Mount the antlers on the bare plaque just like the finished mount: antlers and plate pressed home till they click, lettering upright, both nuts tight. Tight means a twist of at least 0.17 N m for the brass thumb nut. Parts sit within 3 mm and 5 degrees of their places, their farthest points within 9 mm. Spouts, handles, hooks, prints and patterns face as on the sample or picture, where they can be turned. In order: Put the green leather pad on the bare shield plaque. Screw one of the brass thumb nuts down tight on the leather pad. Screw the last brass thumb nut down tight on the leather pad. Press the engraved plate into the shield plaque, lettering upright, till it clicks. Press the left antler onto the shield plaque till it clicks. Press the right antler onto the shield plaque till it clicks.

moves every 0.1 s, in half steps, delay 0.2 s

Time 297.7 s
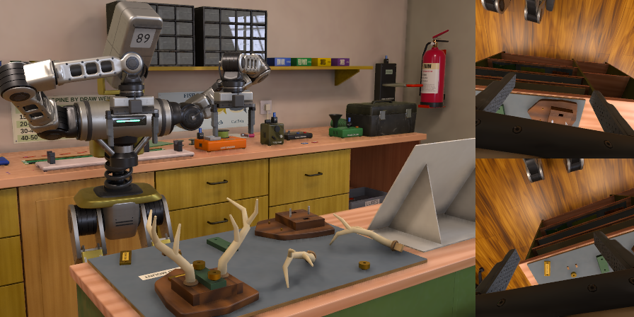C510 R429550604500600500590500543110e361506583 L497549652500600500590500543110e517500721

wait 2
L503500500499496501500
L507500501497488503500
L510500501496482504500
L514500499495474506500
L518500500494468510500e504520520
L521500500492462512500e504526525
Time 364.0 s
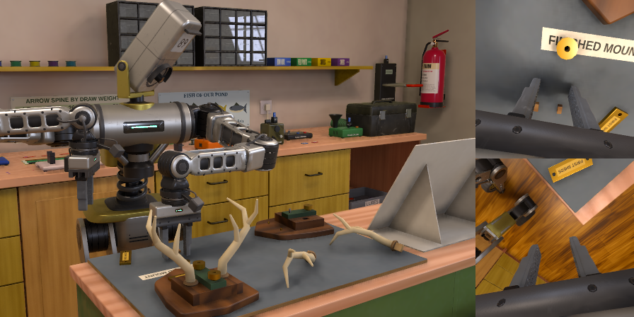C510 R409581556497600501503501400044e339531545 L465608543500600500411500454043e516554594

L501480497500498500500
L505462490500492500500
L520460459499476498500
L532468432500462500500
L527486442500468500500
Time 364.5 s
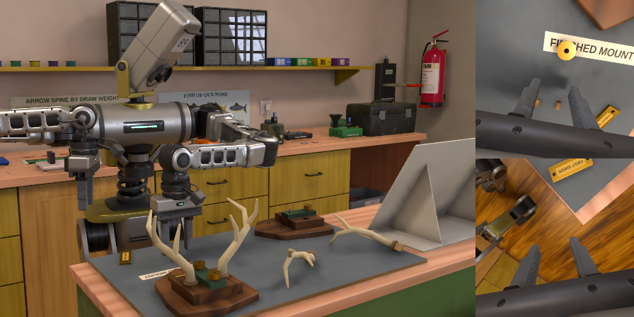C510 R409581556497600501503501400044e339531545 L467602539500600500416500446043e515551592

L517502464500482500500
L507506485499492498500
L501502496
hold
hold
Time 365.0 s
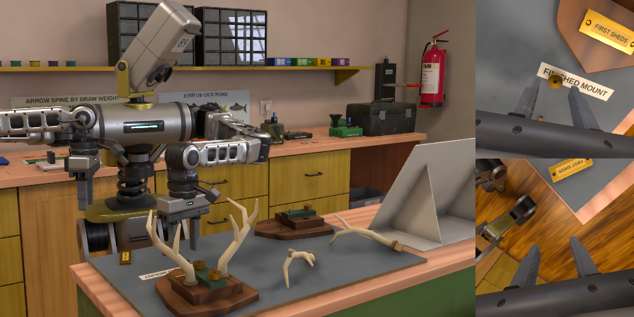C510 R409581556497600501503501400044e339531545 L471601530501600500426501433043e511549590

L502506499501490502500
L502512499499480503500
L500518500498476501500
L498524501500478500500
L500528500500488500500
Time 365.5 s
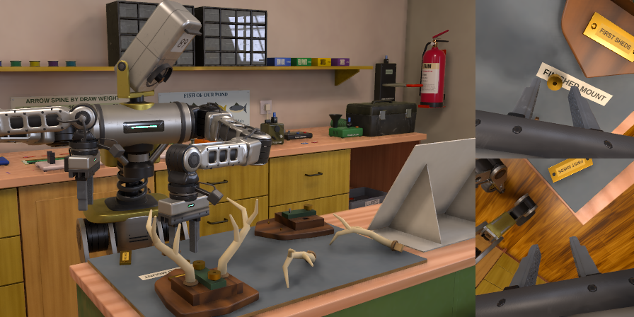C510 R409581556497600501503501400044e339531545 L471603530500600500434500425043e512550590

L500528500500496500500
L500518500
hold
hold
L500498500500500500460
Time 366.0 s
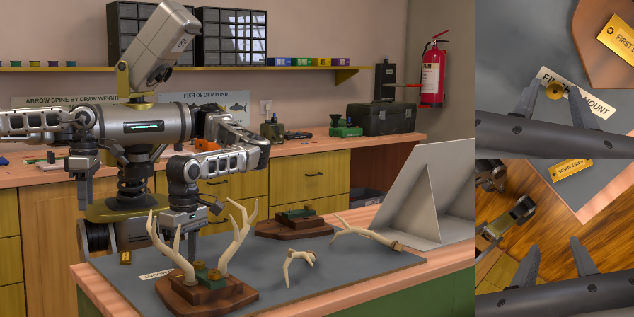C510 R409581556497600501503501400044e339531545 L471608530500600500439500421043e511553590

L500498500500500500460
L500500500500500500466
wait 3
L501478502500498500500
L507454508500494500500
L532438531500478500500
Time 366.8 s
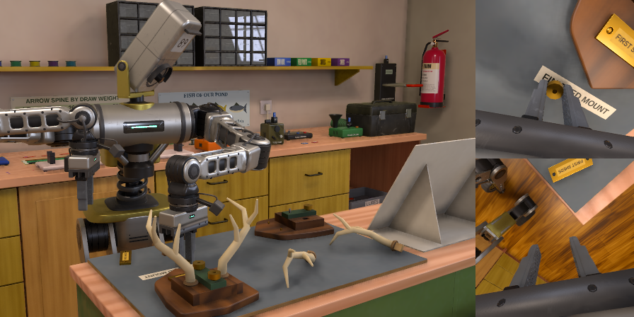C510 R409581556497600501503501400044e339531545 L471607530500600500439500420023e511552590

L558436558500462500500
L575444576501448502500
L582458584501440502500
L585476589503436501500
L588492590503432501500
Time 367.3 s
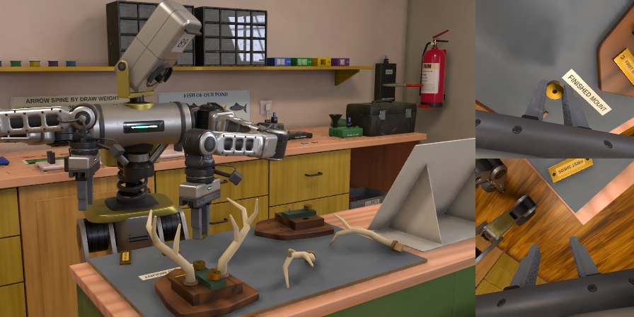C510 R409581556497600501503501400044e339531545 L484592544500600499468499405023e530547603

L589498592503428501500
L589500592502428499500
L589498592502430499500
L589498592503430501500
L589498592503434501500
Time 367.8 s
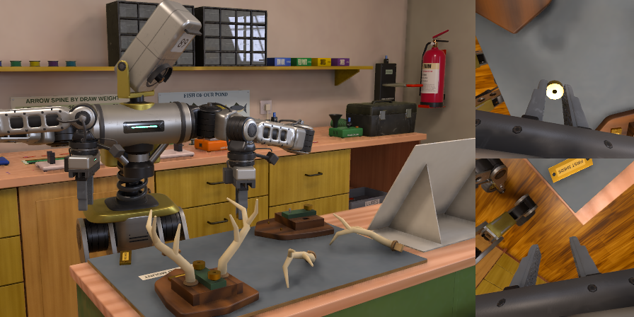C510 R409581556497600501503501400044e339531545 L508590568500600499531499405023e548548631

L588496590503438501500
L585490587502446499500
L576490580502454499500
L552504554500470500500
L526520525500484500500
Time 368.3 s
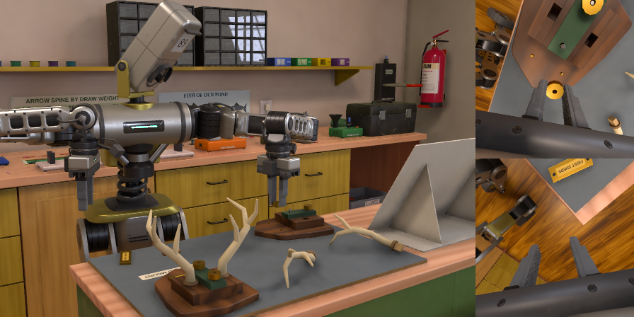C510 R409581556497600501503501400044e339531545 L531588593500600500578500438023e552544664

L509518508
hold
L500500500
hold
hold
L498504501
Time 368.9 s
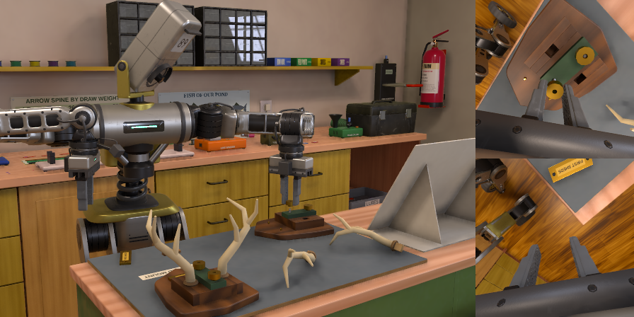C510 R409581556497600501503501400044e339531545 L537591598500600500585500447023e551543669

L498510501
L499512503
L501510502
L500510500
L500512500
L500512500
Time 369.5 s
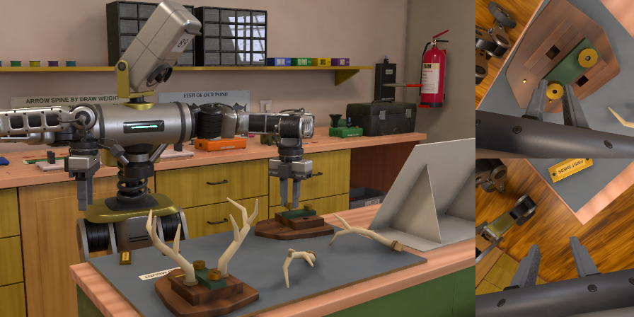C510 R409581556497600501503501400044e339531545 L537593599500600500585500447023e551544669

L500510500
L500500500
hold
hold
hold
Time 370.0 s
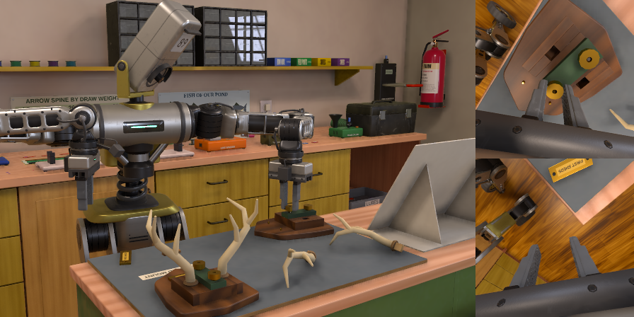C510 R409581556497600501503501400044e339531545 L537594598500600500585500447023e551544669

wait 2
R503500501500500500460 L500500500500508500500
R519504506501500496460 L500500500501550497500
R542508513501500491468 L500500500501594497500
R574512523500500483500 L500500500500614500500
R600514531500500475500 L500500500499618498500
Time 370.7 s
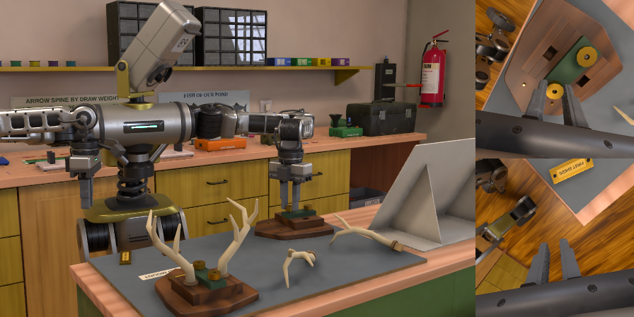C510 R412582557499600501503501400000e342531543 L537594598500600500568500427023e551544669

R613512535500500470500e576502470 L500500500499618498500
R620508537501500466500 L500500500499618498500
R622504536502500461500 L500500500499618498500
R623500538500500458500 L500500500499618498500
R623498538500500458500 L500500500499618498500
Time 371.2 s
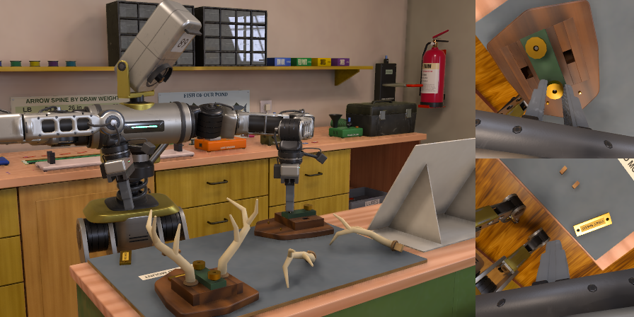C510 R444585567528596502503501400000e363533535 L537595598500600500455500411023e551544669

R623498538502500457500 L500500500499618498500
R622498536502502455500 L500500500499618498500e501494502
R620498537502502455500 L500500500499618498500
R620500537500500458500 L501500502499618498500
R618506536500500458500 L501500502499618498500
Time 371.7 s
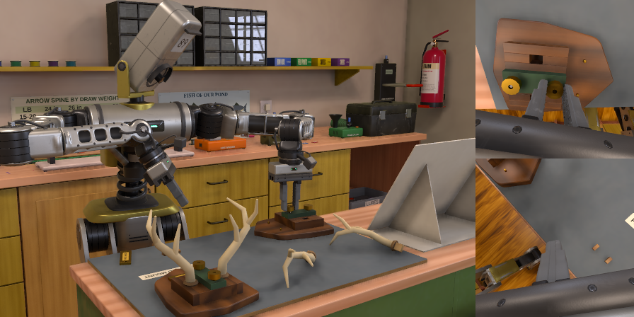C510 R477584577563577502503501400000e384544534 L536595598500600501400500502023e551544669

R613524535501500460500 L500500500499618498500
R607540533500500462500 L500500500499618498500
R594552529500500468500 L500500500499618498500
R582556523502502474500 L500500500499618498500
R559548512500502481500 L502500499499618498500
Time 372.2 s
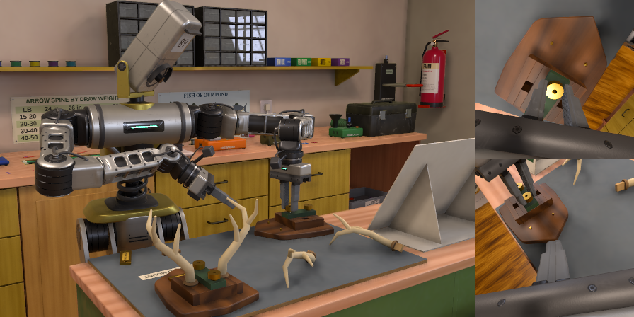C510 R505590586584554503504500400000e402565542 L536595599500600501448499585023e551544669

R537540504 L502500499499618498500
R523532500499500496500 L502500499499618498500e501492502
R517526500 L502500499499618498500
R508524499 L502500499499618498500
R501524497 L501500497499618498500
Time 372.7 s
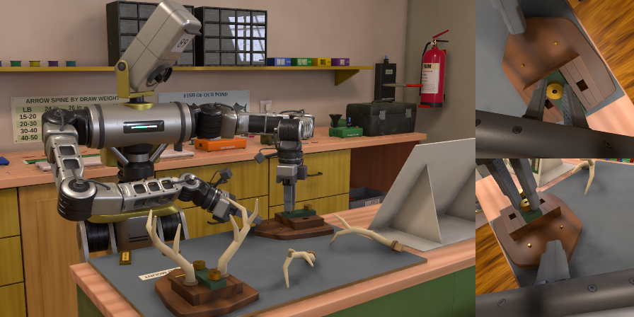C510 R518602589590544503503500400000e407575550 L536595599500600501563499578023e551544669

R497520497 L499500498500618500500
L499500498500610500500
L499500498500568500500
L499500498500524500500
hold
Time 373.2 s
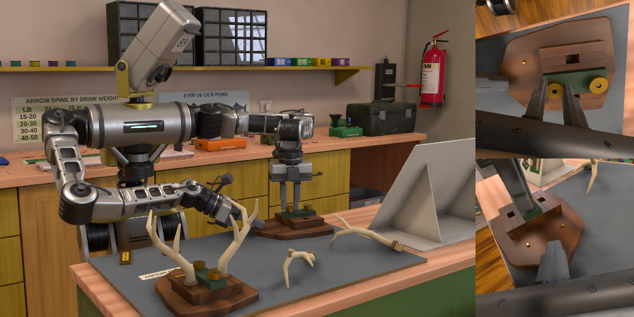C510 R518603589591541503504500400000e406577551 L536595599500600500600500493023e551544669

hold
L499500498500488500512
L499500498500472500500
L500502500500436500500
L502502499500402500500
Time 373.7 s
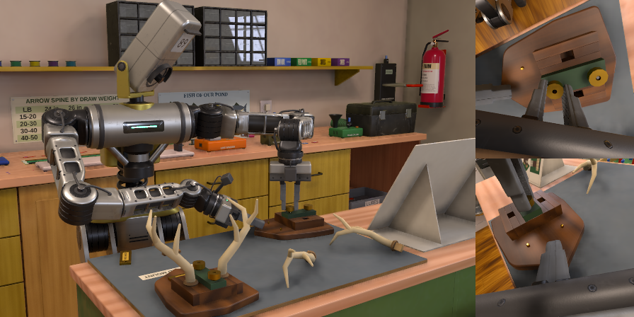C510 R518603589591541503504500400000e406577551 L536595598500600500600500498035e551544669

L502500499500386500500
L500500500498384501500
L500502500498384501500e500492500
L502502499501384502500
L502500499499384503500
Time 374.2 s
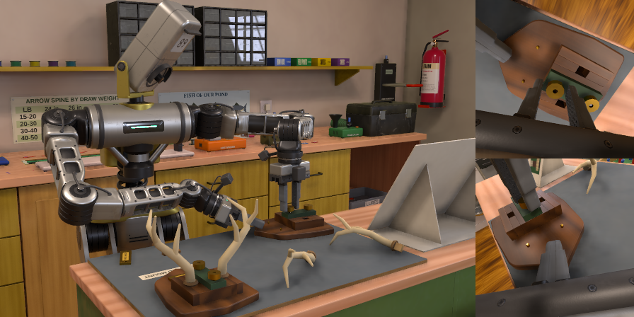C510 R518603589591541503504500400000e406577551 L536595599501600500551500586035e551544669

L500502500498384501500
L502500499500384500500
L502500499500384500500
L502502499500384500500
L500502500501384502500
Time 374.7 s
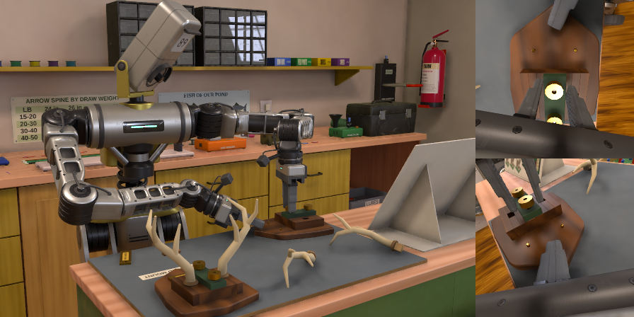C510 R518603589591541503504500400000e406577551 L536595598500600500456500590035e551544669

L500500500499384503500
L502500499498386501500
L502500499500386500500
L501502497500384500500
L501502497500384500500e502492499
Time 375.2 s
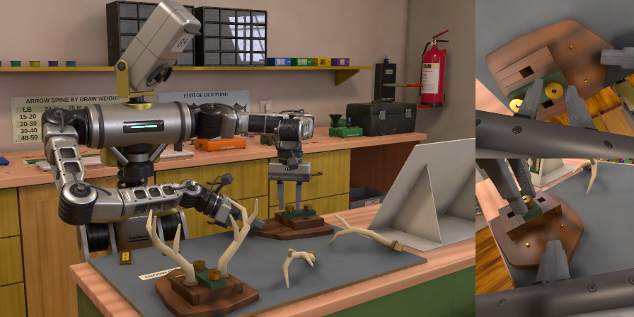C510 R518603589591541503504500400000e406577551 L536595599500600500400500492035e551545669

L500500500500384500500
L502500499500384500500
L502502499499384503500
L502502499498384501500
L500500500500384500500
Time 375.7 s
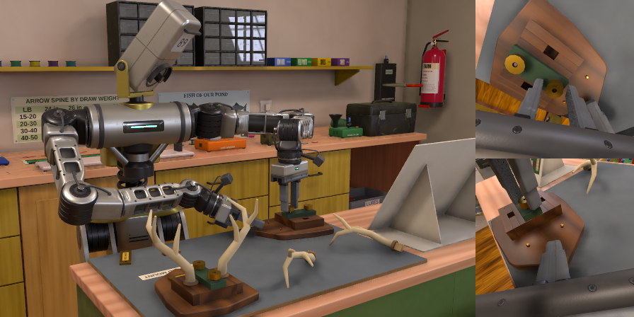C510 R518603589591541503504500400000e406577551 L536595598500600500462500407035e551544669

L500500500501384502500
L502502499501384502500
L502502499500384500500
L502502499500392500465
L500500500500434500500
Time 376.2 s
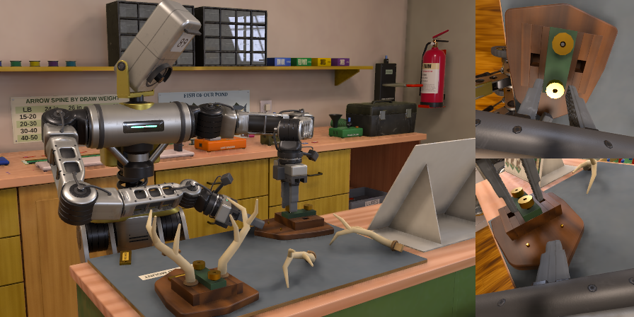C510 R518603589591541503504500400000e406577551 L536595599500600500557500418035e551544669

L500500500500476500500
hold
L500500500500508500500
L500500500500552500500
L500500500500596500500
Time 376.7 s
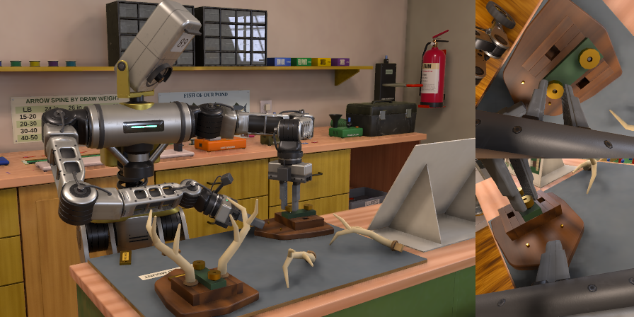C510 R518603589591541503504500400000e406577551 L536595599501600500584500445023e551545669

L500500500500614500500
L500500500500618500500e500494500
L500500500500618500500
L500500500502618499500
L500500500502618499500
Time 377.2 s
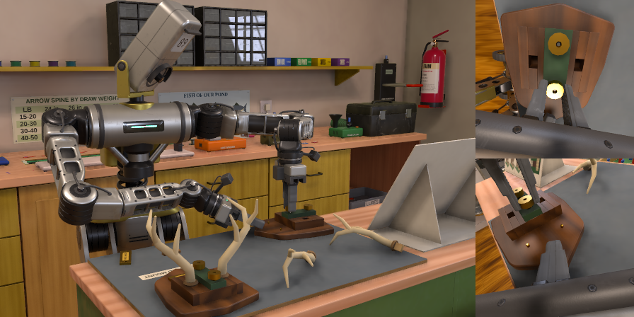C510 R518603589591541503504500400000e406577551 L536595599500600500508500400023e551544669

L500500500499618498500
L500500500499618498500
L500500500501618497500
L499500498499618498500
L499500498499618498500
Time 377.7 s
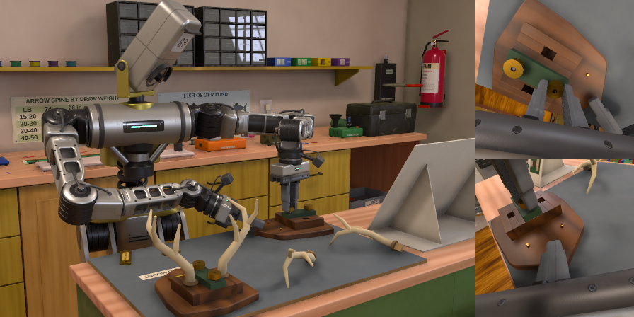C510 R518603589591541503504500400000e406577551 L536595599500600500414500448023e551544669

L499500498499618498500e501492497
L499502498499618498500
L499502498499620498500
L499502498499620498500
L499502498499618498500
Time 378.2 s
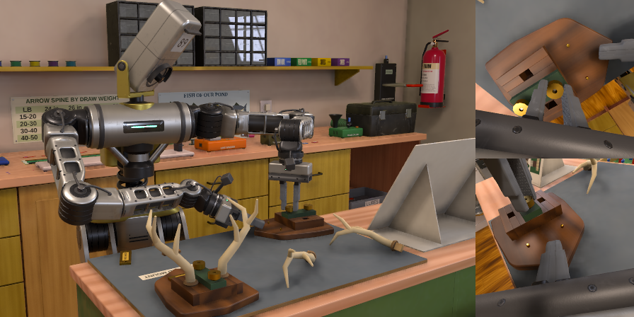C510 R518603589591541503504500400000e406577551 L536595599499600500416499554023e551544669

L499502498499618498500
L499502498497618499500
L499502498497618499500
L499502498497618499500
L499502498497620499500
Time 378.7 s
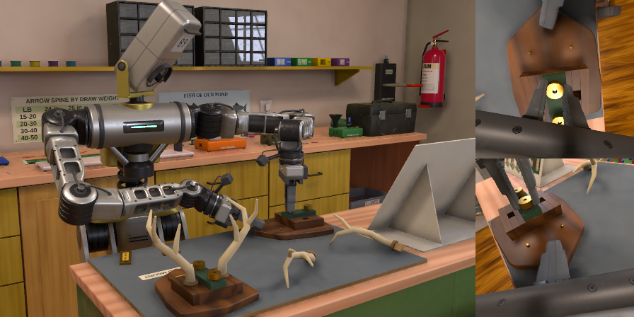C510 R518603589591541503504500400000e406577551 L536595599500600501512499599023e551544669

L499502498497620499500
L499502498498618501500
L500502500498618501500e500492506
L500502500498610501500
L500502500498568501500
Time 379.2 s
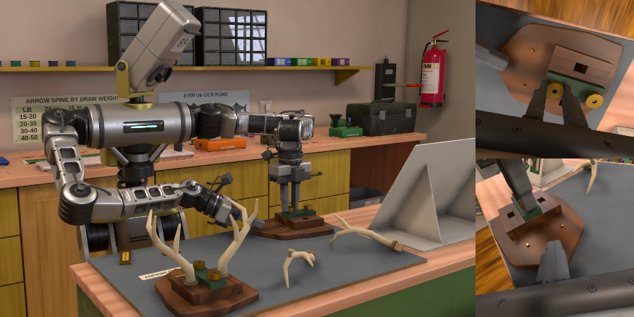C510 R518603589591541503504500400000e406577551 L536595599500600501595499532023e551544669

L500502500498524501500
hold
hold
L500502500498488501512
L500502500498470501500
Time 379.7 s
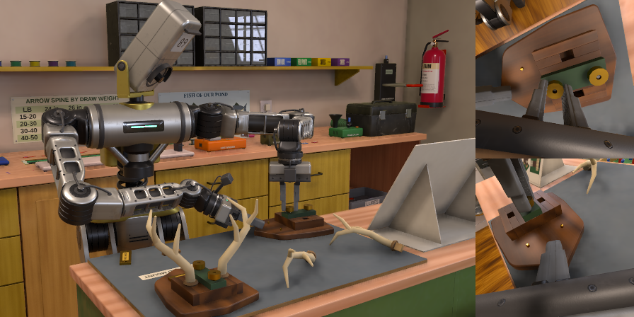C510 R518603589591541503504500400000e406577551 L536595599501600500600499491023e551544669

L502500499498434501500
L501500497499402503500
L502500499499386503500
L502502499500384500500
L502502499500384500500
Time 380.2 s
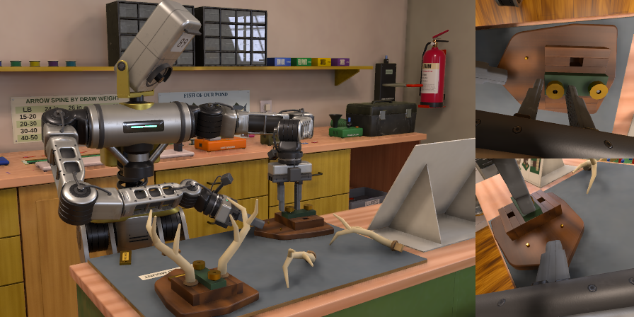C510 R518603589591541503504500400000e406577551 L536595599500600500589500546035e551544669

L501502497501384502500
L502500499501384502500
L500500500500384500500
L500502500498384501500e500492500
L502502499498386501500
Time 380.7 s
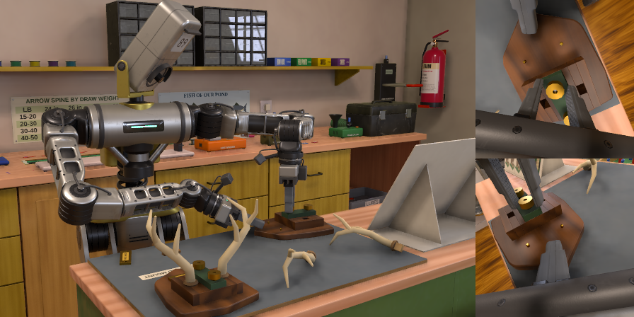C510 R518603589591541503504500400000e406577551 L536595599500600500488500599035e551545669

L502500499500384500500
L502502499501384502500
L502502499499384503500
L502500499500384500500
L500500500500384500500
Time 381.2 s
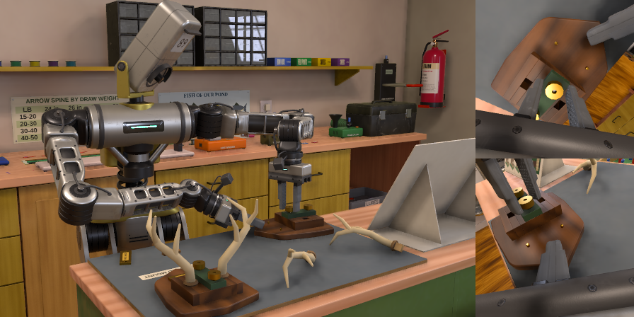C510 R518603589591541503504500400000e406577551 L536595599500600500406500535035e551544669

L499502498500384500500
L502502499501384502500
L502502499501384502500
L502500499500384500500
L500500500500386500500e501494502
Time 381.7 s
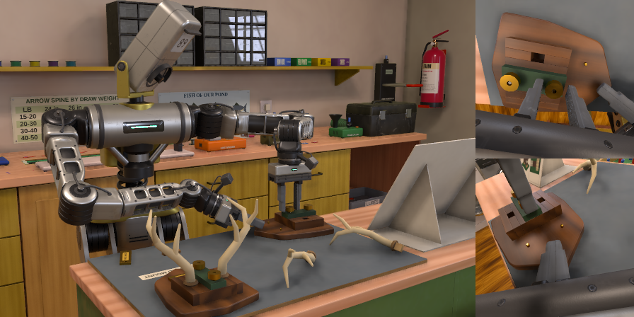C510 R518603589591541503504500400000e406577551 L536595598500600500420500441035e551545669

L500502500500386500500
L502502499500384500500
L502502499501384502500
L502500499499384503500
L499500498500384500500
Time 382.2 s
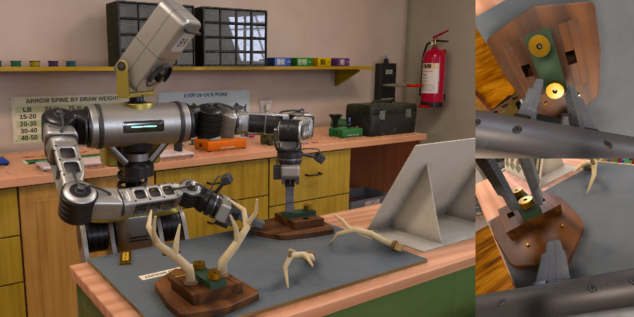C510 R518603589591541503504500400000e406577551 L536595599500600500526500404035e551544669

L500502500500392500466
L502502499501432502500
hold
hold
L502500499501508502500
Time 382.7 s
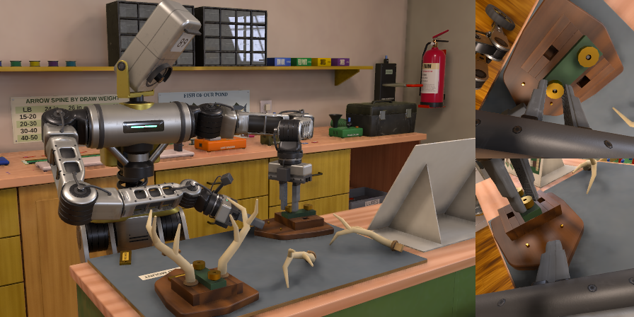C510 R518603589591541503504500400000e406577551 L536595598500600500585500447024e551545669

L502500499500550500500
L502500499500594500500
L502500499500614500500
L502500499500618500500e501496502
L502500499500618500500
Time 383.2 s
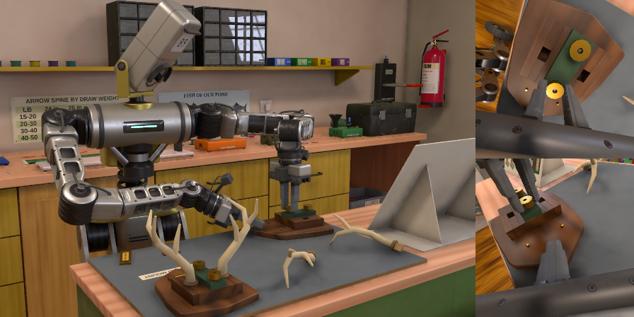C510 R518603589591541503504500400000e406577551 L536595599500600500541500409024e551545669

L502500499499618498500
L502500499499618498500
L501502497499618498500
L501502497499618498500
L501502497499618498500e501494497
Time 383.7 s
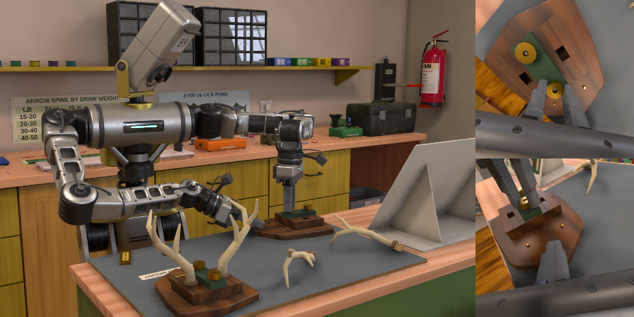C510 R518603589591541503504500400000e406577551 L536595599499600500436499423024e551545669

L501502497499618498500
L501502497497618499500
L501502497497618499500
L501502497497620499500
L499502498497620499500
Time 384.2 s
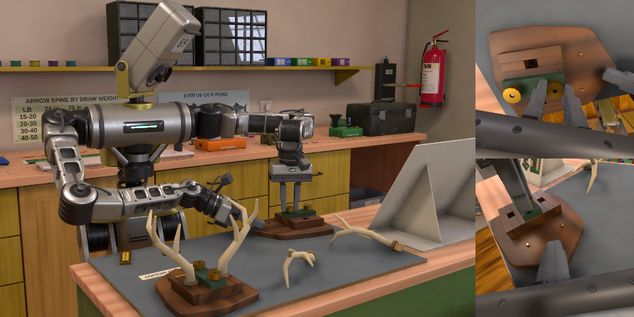C510 R518603589591541503504500400000e406577551 L536595599499600501401499513024e551544669

L499502498497618499500
L499502498497618499500
L499502498496618499500
L499502498496618501500
L499502498496618501500
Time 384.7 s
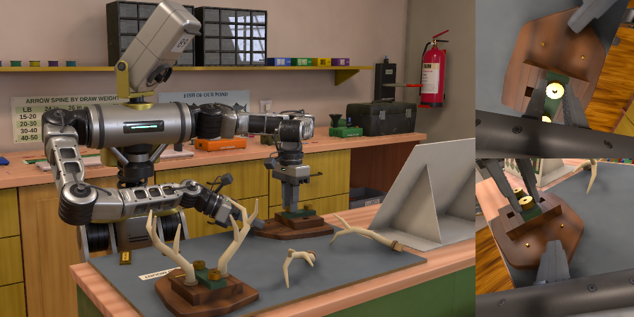C510 R518603589591541503504500400000e406577551 L537595599500600501479499598024e551545669

L499502498496618501500e499492504
L499502498498618501500
L499502498498618501500
L499502498499618503500
L500502500499618503500
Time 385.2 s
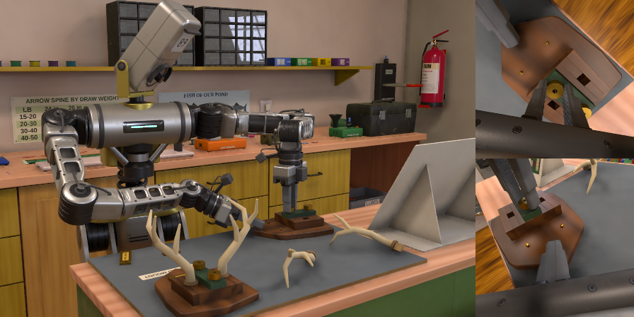C510 R518603589591541503504500400000e406577551 L537595598501600501579499562024e551544669

L500502500499610503500
L500502500499570503500
hold
hold
hold
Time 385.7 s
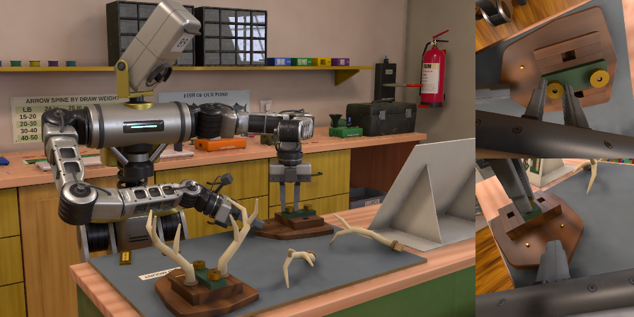C510 R518603589591541503504500400000e406577551 L536595598501600500600499491024e551544669

hold
L500502500499488503511
L500502500499470503500
L500502500499436503500
L502500499499402503500
L501500497501388502500
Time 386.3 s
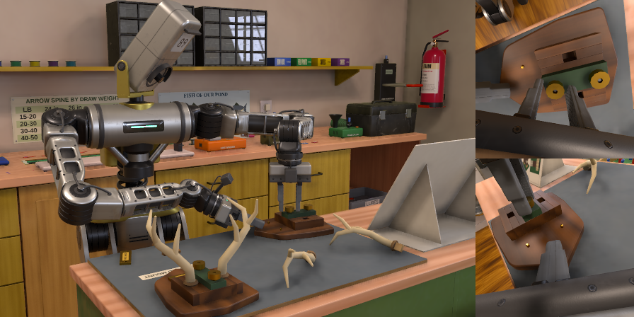C510 R518603589591541503504500400000e406577551 L536595599500600500600500508035e551544669

L501500497501384502500e501494497
L502502499500384500500
L502500499500384500500
L500502500501384502500
L502502499501384502500
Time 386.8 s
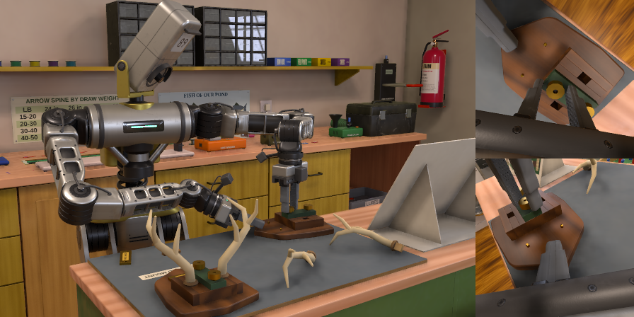C510 R518603589591541503504500400000e406577551 L536595599500600500542500591035e551544669

L502502499500384500500
L502500499500386500500
L500500500500386500500
L500502500501384502500
L500502500501384502500
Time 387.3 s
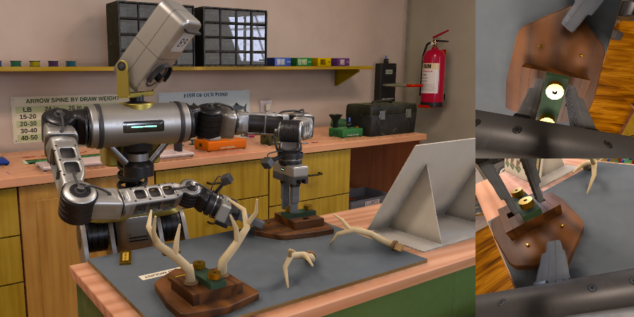C510 R518603589591541503504500400000e406577551 L536595599500600500439500579035e551544669

L502500499500384500500
L501500497500384500500e501494497
L501502497500384500500
L502502499500384500500
L500502500501384502500
